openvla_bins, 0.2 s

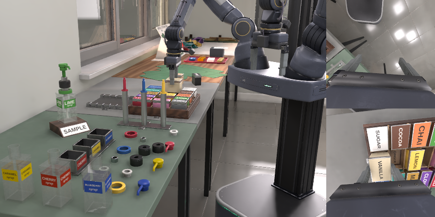R 51 -134 1763, 0 96 29, -26 28 -92, 57. L 350 -132 1234, 0 96 29, 57 24 -79, 110. Base. Camera 495, 0 -96 -29

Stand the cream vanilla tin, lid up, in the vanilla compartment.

128 135 130 128 128 128 119 128 128 128 128 128 128 255 128 128 128
